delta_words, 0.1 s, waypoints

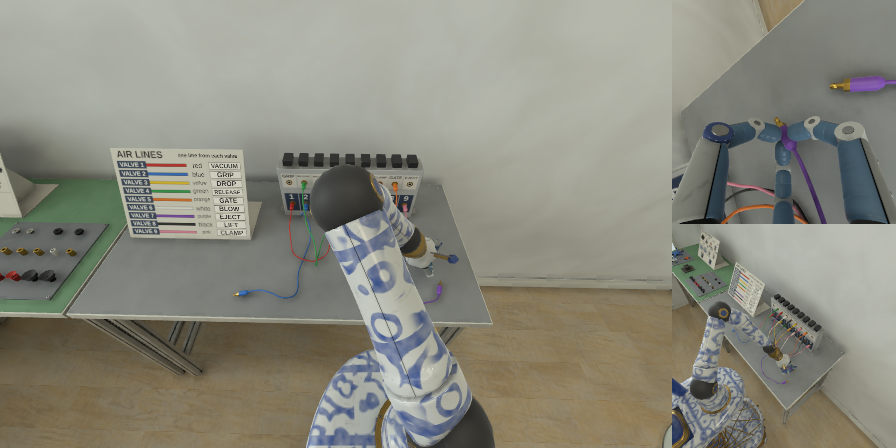R 286 702 488, 49 81 32, -68 59 -43, 10, tips 0 -12 133, 12 6 133, -12 6 133. Base. Head 0 48. Camera 1593, 0 74 67, 100 0 0

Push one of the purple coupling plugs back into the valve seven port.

R right 19 down 27 away 8 tipnear 1 cw 6 tipleft 1 close 10t500500500i490498494m511499494 B500500500 E497500
